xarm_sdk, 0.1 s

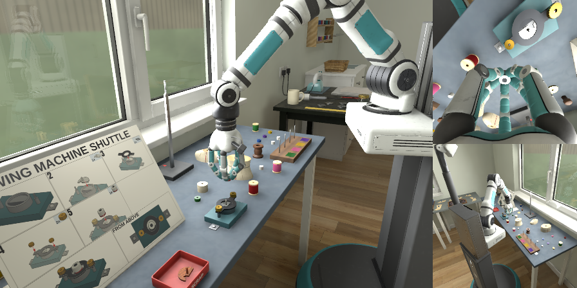R 557 247 86, 0 0 -100, 95 -33 0, 17, tips 0 -17 146, 15 -5 146, 9 13 146, -10 14 146, -16 -5 147. Base. Camera 403 1086 506, 20 -91 -35, -98 -20 -3
arm.set_servo_cartesian([556.7, 247.4, 86.4, -180.0, 0.3, 71.0])
arm.set_gripper_position(94)
arm.move_thumb(0.0, -16.8, 146.3)
arm.move_index(15.2, -5.2, 146.2)
arm.move_middle(9.3, 13.3, 146.4)
arm.move_ring(-10.4, 13.6, 146.1)
arm.move_little(-16.4, -5.1, 146.5)
base.move(0.0, 0.0, 0.0)

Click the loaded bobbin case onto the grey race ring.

arm.set_servo_cartesian([549.8, 296.1, 86.8, -179.9, 0.3, 71.0])
arm.set_gripper_position(14)
arm.move_thumb(0.0, -8.7, 142.4)
arm.move_index(3.6, -1.5, 139.6)
arm.move_middle(2.3, 4.3, 140.4)
arm.move_ring(-3.6, 3.3, 139.9)
arm.move_little(-4.3, -0.4, 139.5)
